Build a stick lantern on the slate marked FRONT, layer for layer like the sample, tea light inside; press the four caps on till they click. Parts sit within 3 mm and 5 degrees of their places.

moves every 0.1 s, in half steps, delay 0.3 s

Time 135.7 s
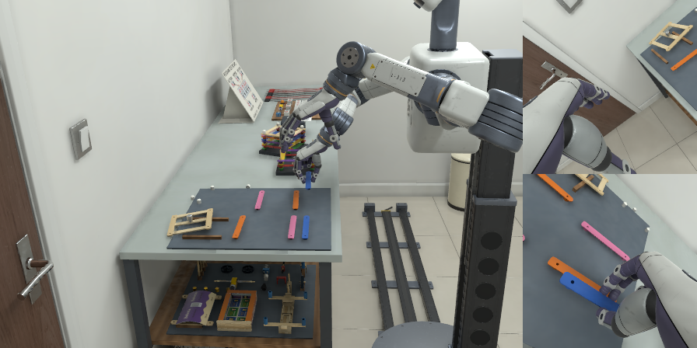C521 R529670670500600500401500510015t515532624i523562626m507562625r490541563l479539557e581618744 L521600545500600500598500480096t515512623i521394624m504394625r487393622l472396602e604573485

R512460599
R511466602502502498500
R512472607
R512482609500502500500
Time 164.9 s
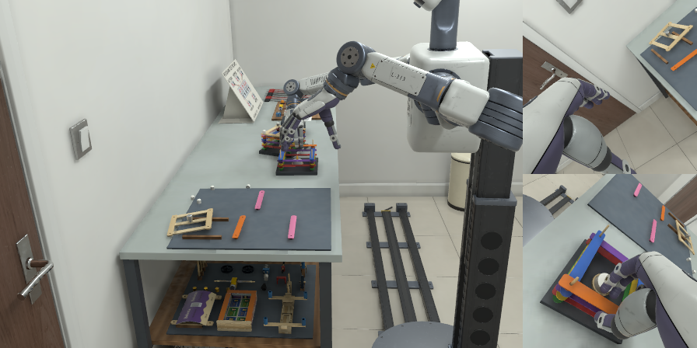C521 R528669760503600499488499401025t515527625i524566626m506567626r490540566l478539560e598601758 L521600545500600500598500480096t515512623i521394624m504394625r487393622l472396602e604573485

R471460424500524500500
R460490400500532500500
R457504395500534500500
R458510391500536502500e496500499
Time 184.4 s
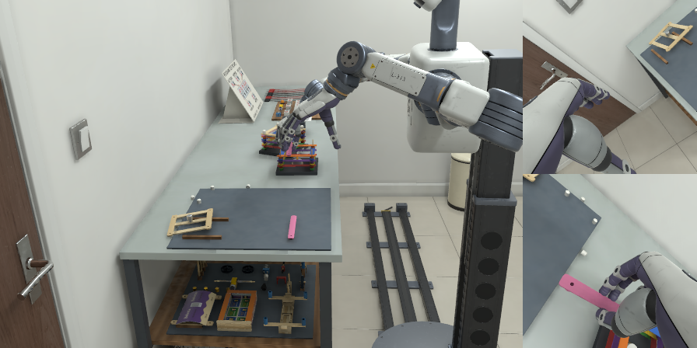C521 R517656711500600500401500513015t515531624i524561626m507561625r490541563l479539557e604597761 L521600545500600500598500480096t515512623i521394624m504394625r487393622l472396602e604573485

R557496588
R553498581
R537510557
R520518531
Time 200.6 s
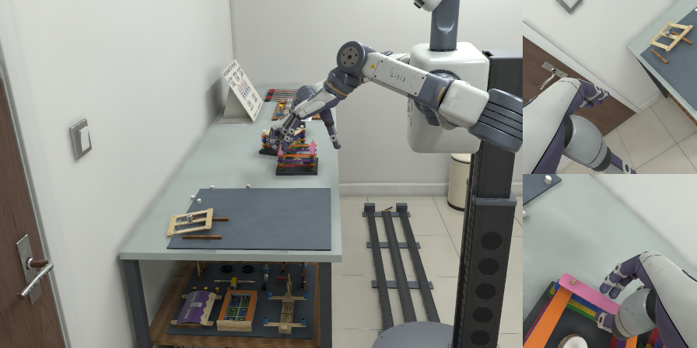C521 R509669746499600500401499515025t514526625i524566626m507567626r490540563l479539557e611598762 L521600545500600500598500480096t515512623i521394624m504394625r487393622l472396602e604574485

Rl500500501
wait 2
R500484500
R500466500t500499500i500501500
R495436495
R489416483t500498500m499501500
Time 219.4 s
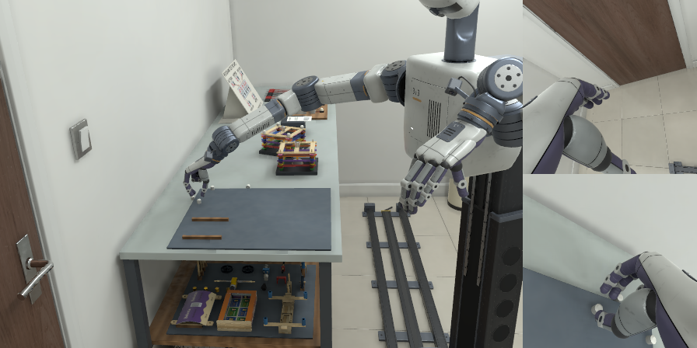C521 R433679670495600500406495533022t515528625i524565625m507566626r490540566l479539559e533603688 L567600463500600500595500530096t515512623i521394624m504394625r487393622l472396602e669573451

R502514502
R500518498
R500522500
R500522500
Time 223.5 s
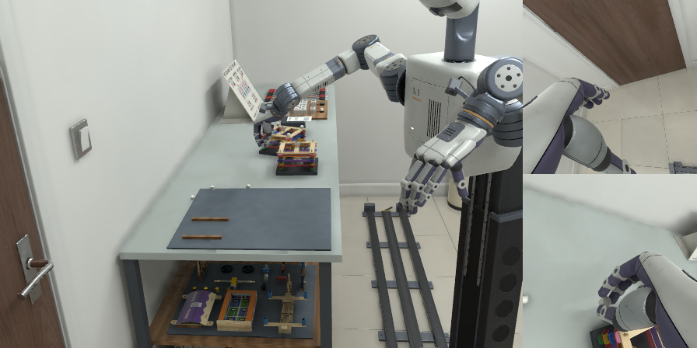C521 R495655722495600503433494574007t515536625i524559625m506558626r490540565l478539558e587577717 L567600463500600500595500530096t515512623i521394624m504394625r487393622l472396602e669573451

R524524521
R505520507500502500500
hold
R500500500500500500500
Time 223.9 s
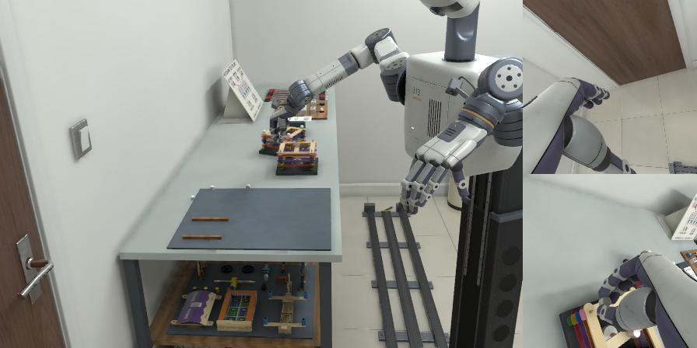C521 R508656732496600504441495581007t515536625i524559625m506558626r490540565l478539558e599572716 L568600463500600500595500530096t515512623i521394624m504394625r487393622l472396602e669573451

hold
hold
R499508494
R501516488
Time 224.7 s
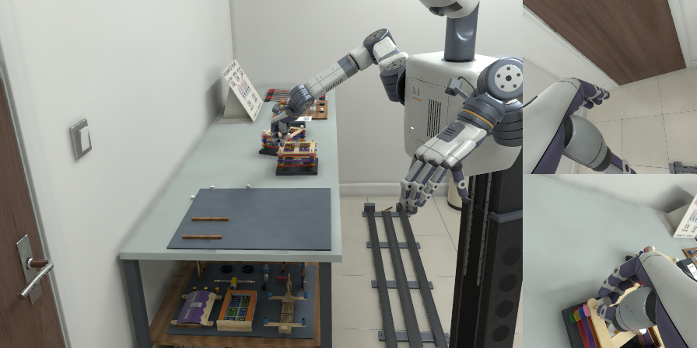C521 R508660731496600503441495581007t515536625i524559625m506558626r490540565l478539558e598572716 L567600463500600500595500530096t515512623i521394624m504394625r487393622l472396602e669573451

R500510500
R500508500
R500508500
R500506500
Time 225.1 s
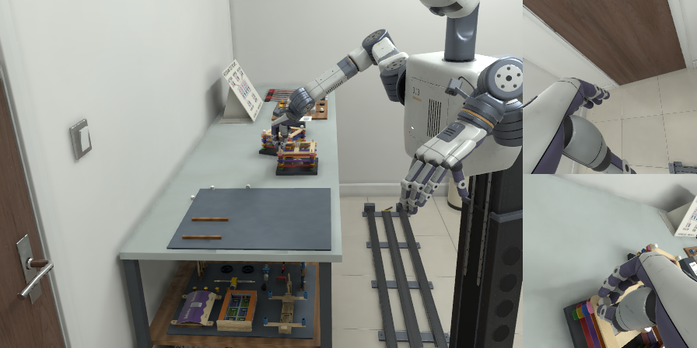C521 R508662731496600504441495581007t515536625i524559625m506558626r490540565l478539558e597573716 L567600463500600500595500530096t515512623i521394624m504394625r487393622l472396602e669573451

hold
hold
hold
R500504500
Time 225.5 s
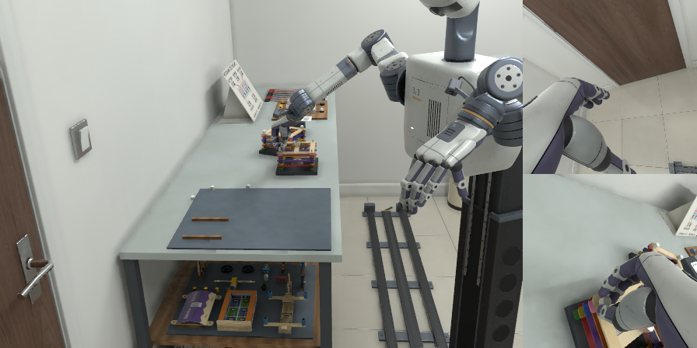C521 R508663731496600504441495581007t515537625i524559625m506558626r490540565l478539558e596573717 L567600463500600500595500530096t515512623i521394624m504394625r487393622l472396602e669573451

R500508500t500502499r500500499
Rt500501500m500499500r500500499
R500504500t500499500i500501500m500501500r500500501
Rt500497500i500504500m500503500r500500501
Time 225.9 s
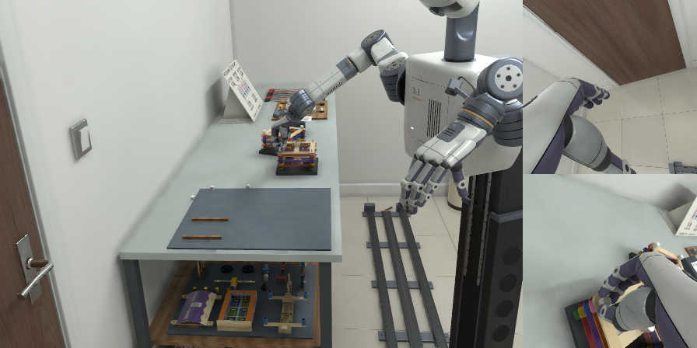C521 R508664731496600504441495581007t515537625i524559625m506558626r490540565l478539558e596573717 L567600463500600500595500530096t515512623i521394624m504394625r487393622l472396602e669573451

Rt500495500i500506500m500506500
Rt500493499i500507500m500506499l500500501
Rt500495499i500502500m500504499
Rm500501499r500500501
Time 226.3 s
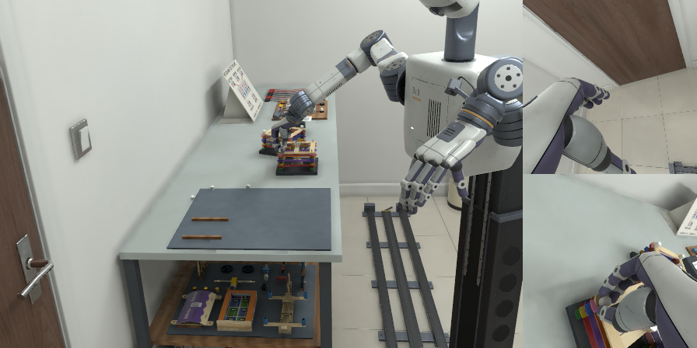C521 R508665731496600503441495581011t515535625i524561625m506560626r490540565l478539558e595574717 L567600463500600500595500530096t515512623i521394624m504394625r487393622l472396602e669573451

hold
hold
R500482500l501500500
R496464497t500501500
R478446487500502500500r500500499
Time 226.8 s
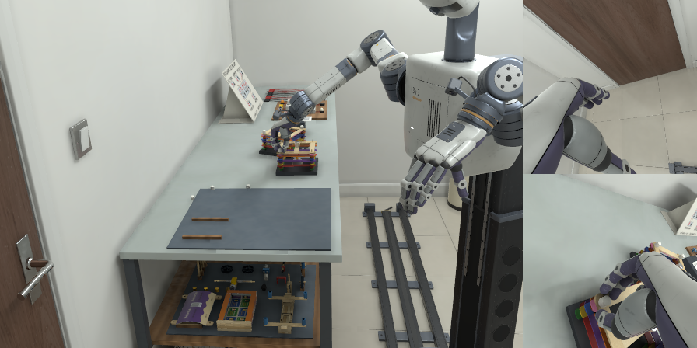C521 R508665731496600504441495581020t515529624i524564625m506565625r490540566l478539559e595574717 L567600463500600500595500530096t515512623i521394624m504394625r487393622l472396602e669573451

R454444476500504500500t500500501
R426468462500506500500t500500501l500500499
R406502454500508500500t500499500i500501500r500500501l500500501
R399526448500508500500
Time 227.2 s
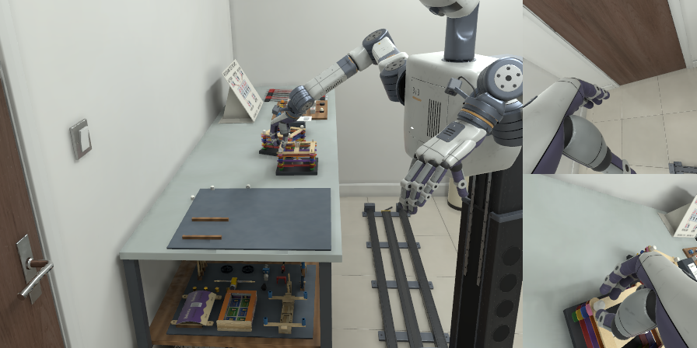C521 R507658730496600504442495581020t515530624i524564625m506565625r490540566l479539559e597572716 L567600463500600500595500530096t515512623i521394624m504394625r487393622l472396602e669573451

R398534450500508500500l500500501
R404536451500506500500
R404538449500506500500
R402540449500506500500
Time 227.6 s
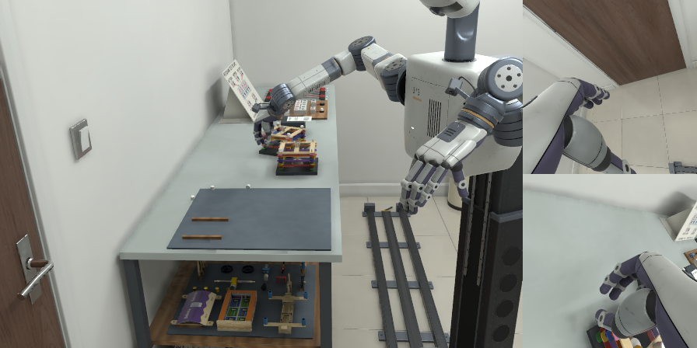C521 R489656722496600504446495584020t515529624i524564625m506565625r490540566l479539560e581579716 L567600463500600500595500530096t515512623i521394624m504394625r487393622l472396602e669573451

R404540451500508500500
R404542451502508500500
R404540451502508500500m500501500e402544430
R408540452502506502500e411540426
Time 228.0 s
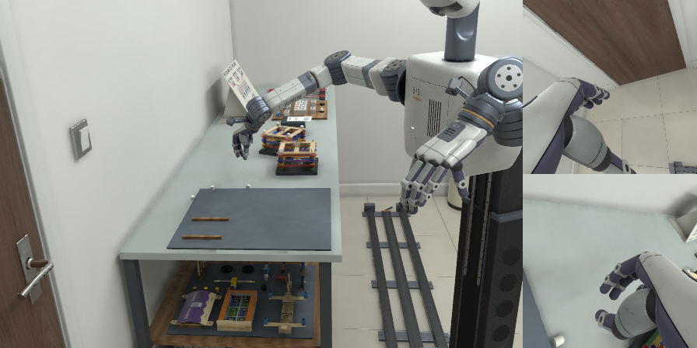C521 R469664712497600503450495586021t515529624i524565625m506565625r490540566l479539560e559589710 L567600463500600500595500530096t515512623i521394624m504394625r487393622l472396602e669573451

R417538458500506502500e422536424
R447540472
R474534486
R494520499
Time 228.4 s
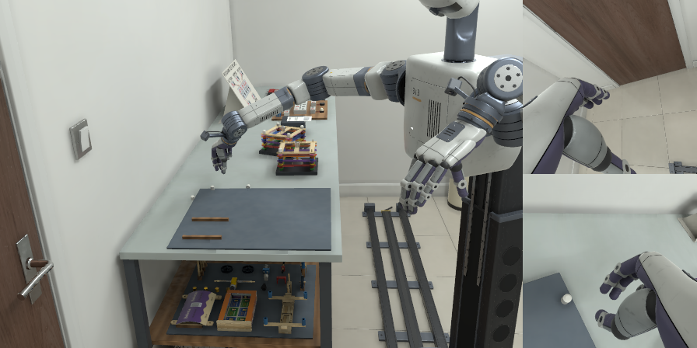C521 R450672702497600504455495589021t515529624i524565625m506565625r490540567l479539560e540598696 L567600463500600500595500530096t515512623i521394624m504394625r487393622l472396602e669573451

R500508500
hold
hold
hold
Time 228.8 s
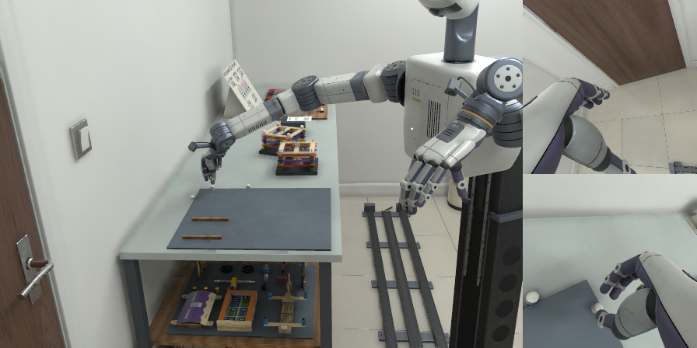C521 R442679698497600504456495590021t515529624i524565625m506566625r490540567l479539560e532603688 L567600463500600500595500530096t515512623i521394624m504394625r487393622l472396602e668574451

R501504504
R505510507
R503514507
R502514502
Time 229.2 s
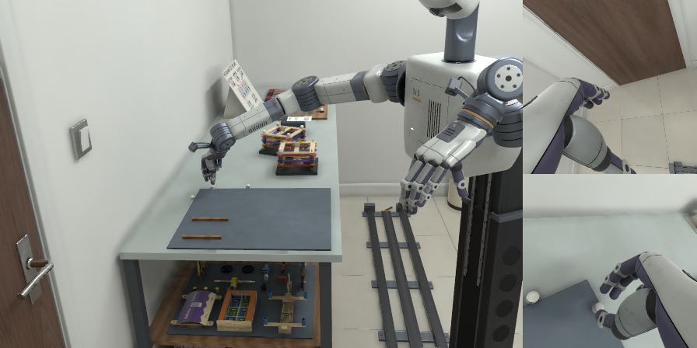C521 R442679698497600504456495590021t515529624i524565625m506566625r490540567l479539560e532603688 L567600463500600500595500530096t515512623i521394624m504394625r487393622l472396602e668574451

R500518500
R500524500
R500522500
R500516498
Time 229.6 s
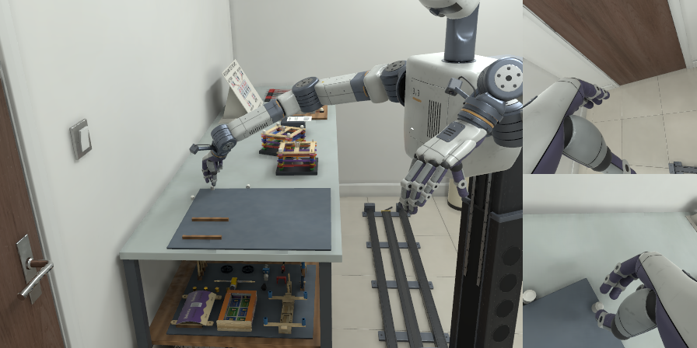C521 R443682699497600504456495590021t515529624i524565625m506566625r490540567l479539560e533604687 L567600463500600500595500530096t515512623i521394624m504394625r487393622l472396602e668574451

R500508500
R500504500
hold
Rt500504500i500496500m500496500
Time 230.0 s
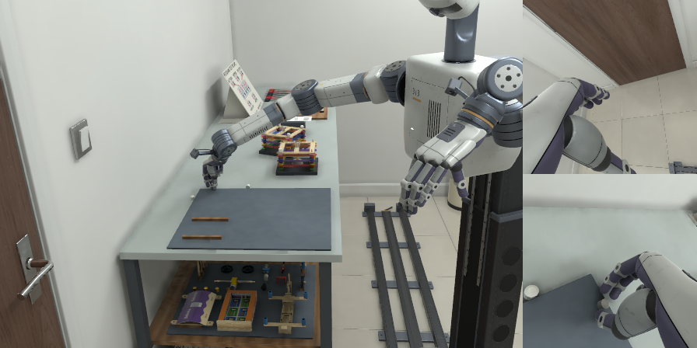C521 R443686699497600504456495590021t515529624i524565625m506566625r490540567l479539560e532606686 L567600463500600500595500530096t515512623i521394624m504394625r487393622l472396602e668574451

hold
Ri500496500m500495500
Rt500503500i500496500m500495500
Rt500503500i500496500m500495500
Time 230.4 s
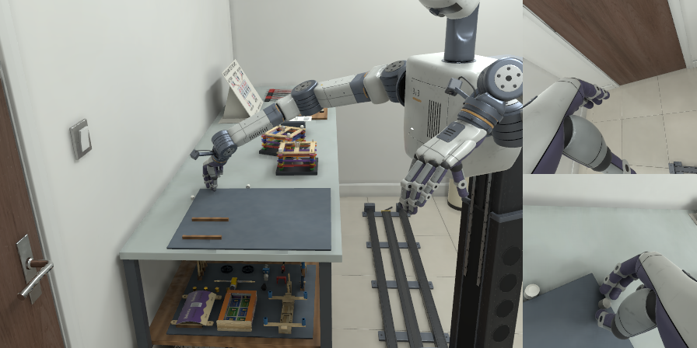C521 R443686699497600504456495590018t515530624i524563625m506564625r490540567l479539560e532607686 L567600463500600500595500530096t515512623i521394624m504394625r487393622l472396602e668574451

Rt500503500i500496500m500495500
Rt500504500i500495500m500495500
Rt500499500i500495500m500501500
Rt500501500i499500500m500499500
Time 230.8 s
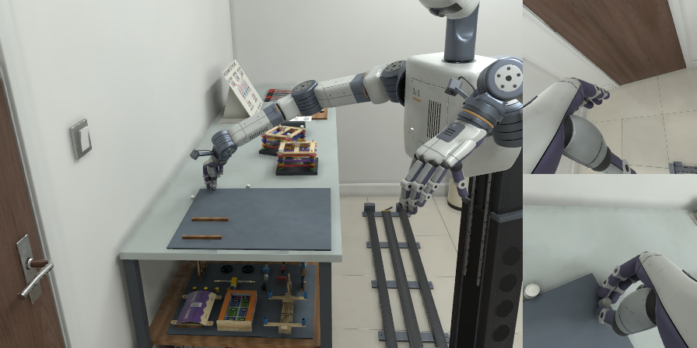C521 R443686699497600504456495590009t515534624i524558625m506558625r490540567l479539560e532607686 L567600463500600500595500530096t515512623i521394624m504394625r487393622l472396602e668574451

Rm500499499r500500499l500500499
Rr500500498
Rl500500498
hold
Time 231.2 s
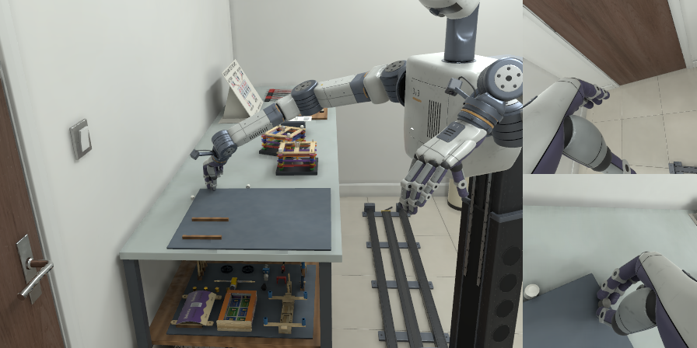C521 R443686699497600504456495590009t515533625i524556626m506557626r490540566l479539560e532607686 L567600463500600500595500530096t515512623i521394624m504394625r487393622l472396602e668574451

Ri500499500
Rt500502499
hold
hold
R500484500
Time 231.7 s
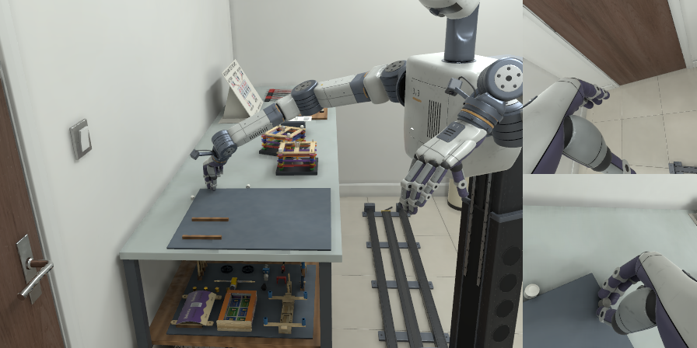C521 R443686699497600504456495590009t515534625i523557626m506557625r490540565l479539558e532607686 L567600463500600500595500530096t515512623i521394624m504394625r487393622l472396602e668574451

R504464501
R523438507
R546424514
R574430526500502500500
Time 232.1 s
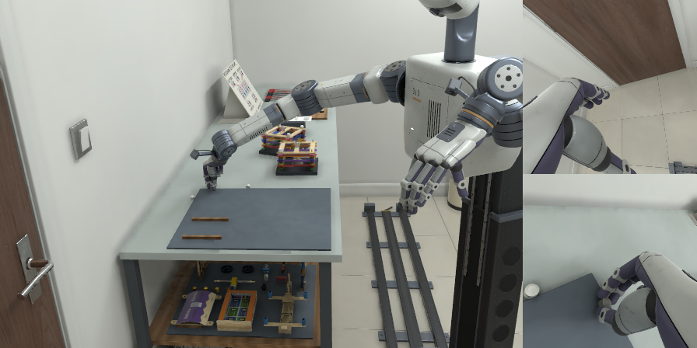C521 R443685699497600504456495590008t515534624i524557626m506557625r490540565l479539558e532606686 L567600463500600500595500530096t515512623i521394624m504394625r487393622l472396602e668574451

R593446532
R603458534
R605462534
R608462533
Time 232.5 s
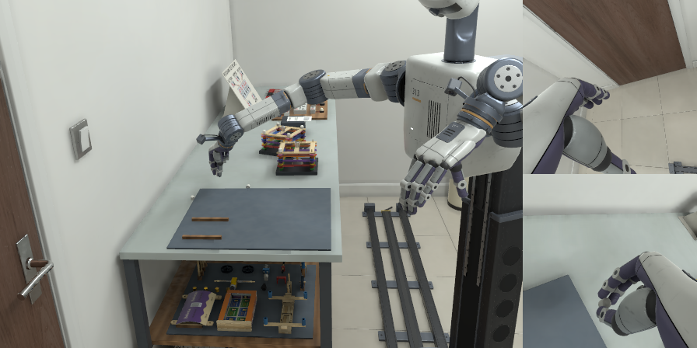C521 R452672702496600504456495590008t515534624i524557626m506557625r490540565l479539558e541599697 L567600463500600500595500530096t515512623i521394624m504394625r487393622l472396602e668574451

R608462533
R607462535
R607466535e604452530
R607470535e604454520
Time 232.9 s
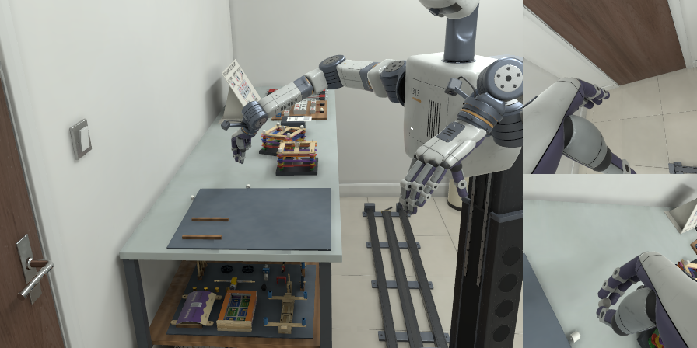C521 R473664708496600504457495590008t515534624i524557626m506557625r490540565l479539558e560589710 L567600463500600500595500530096t515512623i521394624m504394625r487393622l472396602e668574451

R607476535e606454512
R611482536e607454504
R611488536e607454496
R611494536e602458489
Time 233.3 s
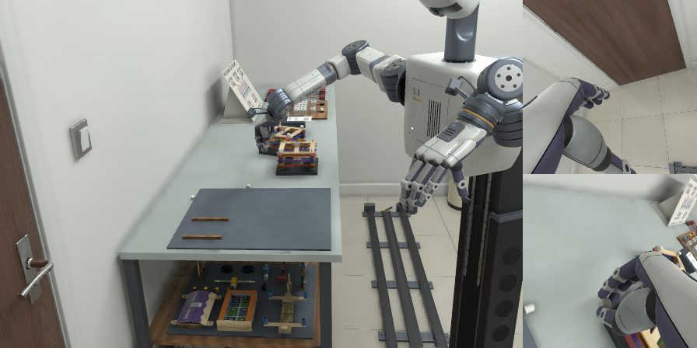C521 R495656715496600504457495590008t515534624i524557626m506557625r490540565l479539558e581579716 L567600463500600500595500530096t515512623i521394624m504394625r487393622l472396602e669573451

R611498536e602458481
R607502535e595462475
R596506530
R565516522
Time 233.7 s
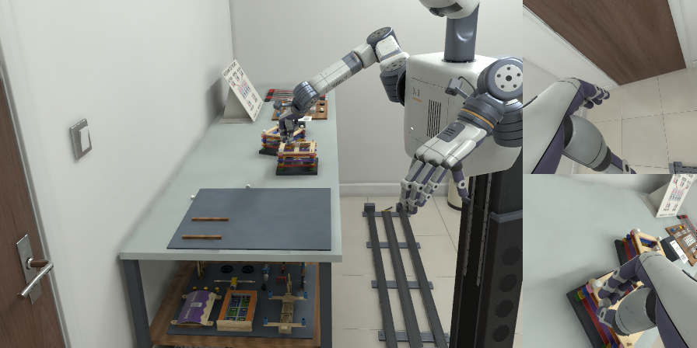C521 R517654722497600504457495590008t515534624i524557626m506557625r490540565l479539558e603570716 L567600463500600500595500530096t515512623i521394624m504394625r487393622l472396602e669573451

R534526511
R509520504
hold
hold
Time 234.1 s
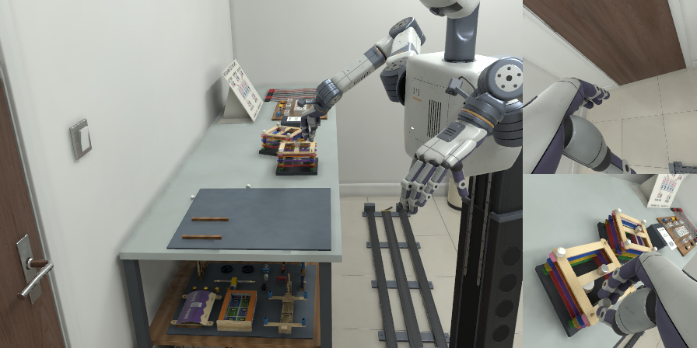C521 R537655728496600504457495590008t515534624i524557626m506557625r490540565l479539558e619564711 L567600463500600500595500530096t515512623i521394624m504394625r487393622l472396602e669573451

R500500500
hold
R498504498
R497510493
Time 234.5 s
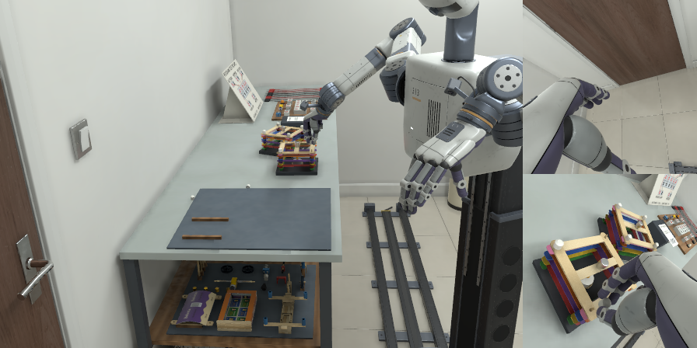C521 R538658729497600503457495590008t515534624i524557626m506557625r490540565l479539558e619564711 L567600463500600500595500530096t515512623i521394624m504394625r487393622l472396602e669573451

R497514493
R499516496
R500514498
R500512500
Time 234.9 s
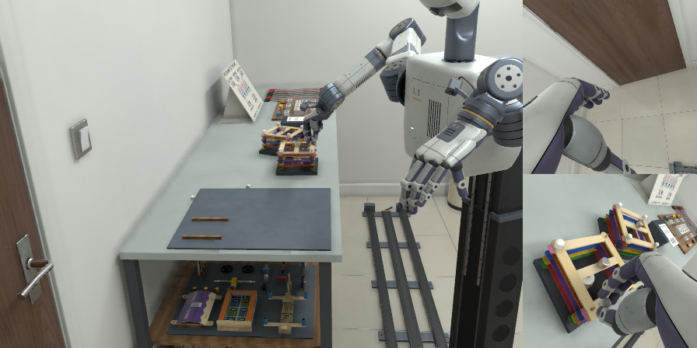C521 R538658728497600504457495590008t515534624i524557626m506557625r490540565l479539558e619565711 L567600463500600500595500530096t515512623i521394624m504394625r487393622l472396602e669573451

R500510500
R500508500
R500506500
R500506500
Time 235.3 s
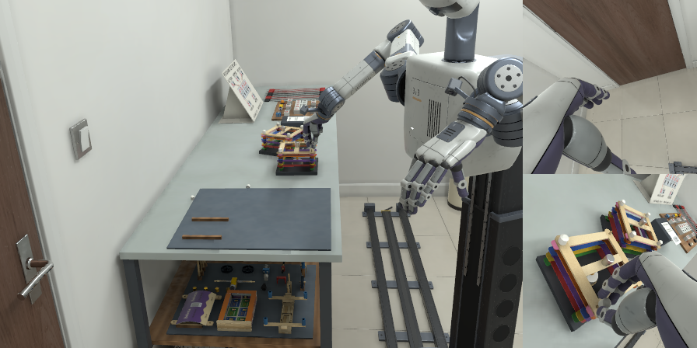C521 R537661728497600504457495590008t515534624i524557626m506557625r490540565l479539558e617566712 L567600463500600500595500530096t515512623i521394624m504394625r487393622l472396602e669573451

R500506500
hold
hold
hold
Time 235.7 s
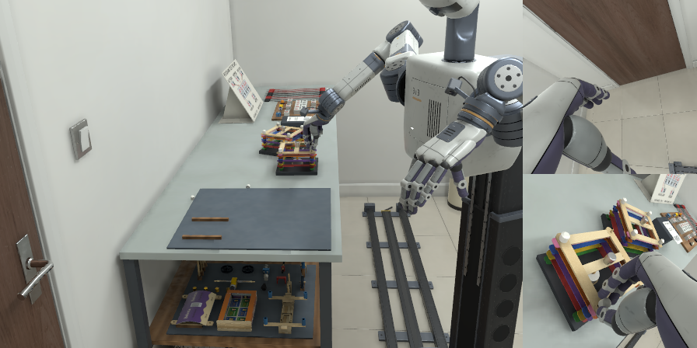C521 R537663728497600504457495590008t515534624i524557626m506557625r490540565l479539558e617567712 L567600463500600500595500530096t515512623i521394624m504394625r487393622l472396602e669573451

R500504498
R500508498t500501500
Rm500499500
Rt500499500i500501500m500501500
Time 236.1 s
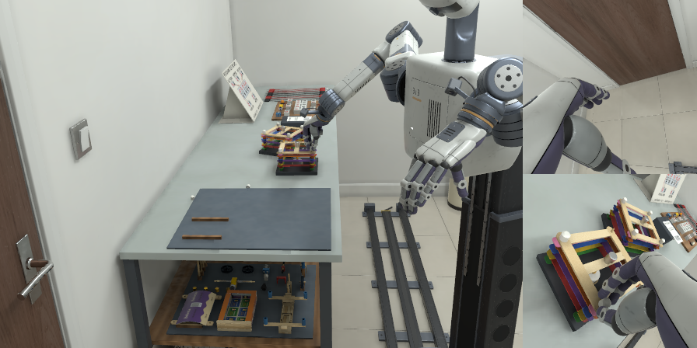C521 R537663728497600504457495590008t515534624i524557626m506557625r490540565l479539558e616567712 L567600463500600500595500530096t515512623i521394624m504394625r487393622l472396602e669573451

Rt500497500i500504500m500503500
Rt500494500i500505500m500505500
Rt500496500
Rt500499500i500505500m500504500
